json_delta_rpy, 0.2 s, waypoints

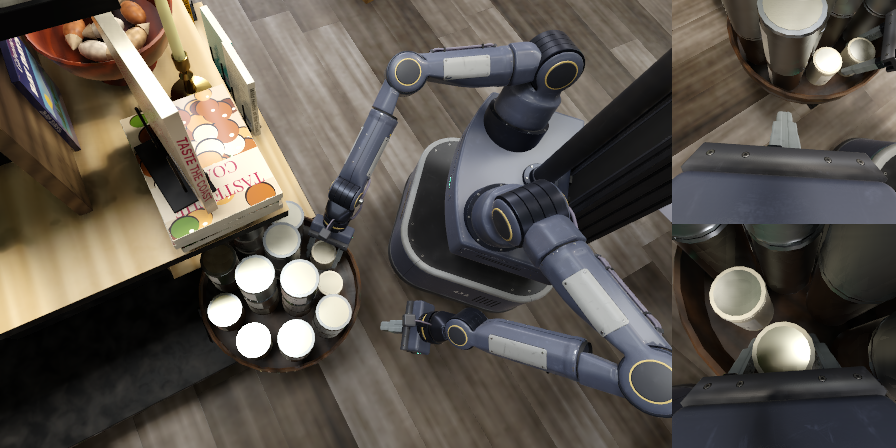R 430 297 34, 4 54 -84, 100 -8 0, 68. L 224 442 140, 57 6 -82, 10 -100 0, 0. Camera 394 640 1158, 2 -37 -93, -95 -30 10

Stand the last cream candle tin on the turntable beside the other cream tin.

{"right": {"position": {"x": -0.1, "y": -0.2, "z": -0.1}, "rotation": {"roll": 0.1, "pitch": 0.2, "yaw": -0.9}, "grip": 0.76}, "left": {"position": {"x": 0.1, "y": 0.3, "z": -0.2}, "grip": 0.38}}
